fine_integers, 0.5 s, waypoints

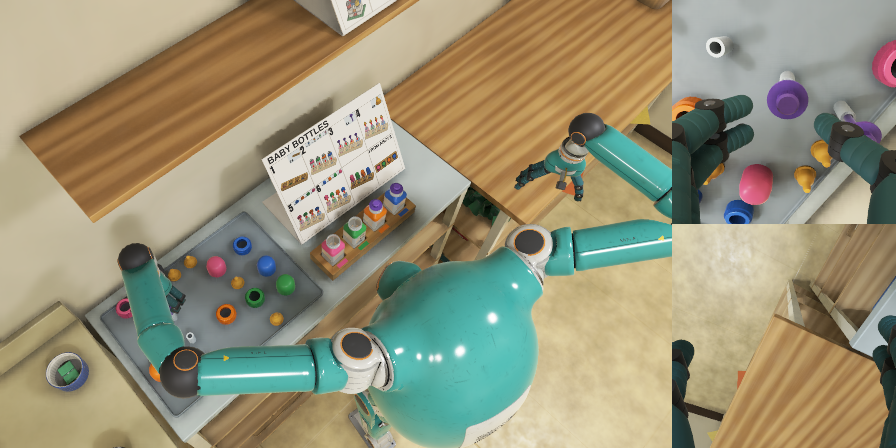R 151 -429 281, 0 0 -100, 75 66 0, 126, tips 0 -75 146, 12 74 147, -12 74 147. L 444 523 125, -1 -1 -100, 80 60 -1, 43, tips 0 31 146, 12 -30 147, -12 -30 146. Base. Camera -221 445 1453, 41 -27 -87, -52 -85 2
15065,-42914,28140,12910,28584,-32,12610,0,-7490,14558,1152,7365,14673,-1152,7365,14673,44384,52254,12468,-13976,-28075,199,4327,0,3056,14590,1152,-2991,14684,-1152,-2970,14646,0,0,0

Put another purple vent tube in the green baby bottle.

15059,-42933,28137,12911,28585,-34,12610,0,-7487,14560,1152,7360,14675,-1152,7360,14675,44518,52542,8753,-13974,-28077,113,4342,0,3045,14588,1151,-3013,14683,-1152,-2953,14723,-4,-5,0
